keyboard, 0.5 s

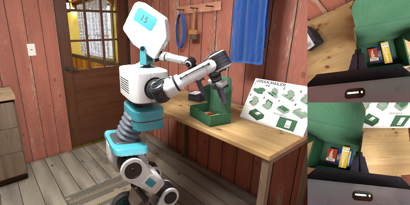R 446 439 1443, 40 90 19, 43 0 -90, 2. L 356 438 1661, 41 90 15, 34 0 -94, 2. Base. Camera 1357, 0 29 96, 100 1 0

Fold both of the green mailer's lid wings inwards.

R> a27 f35 s7 i10 e5 l22 x2 L> a24 f35 s14 i9 q5 l23 x2
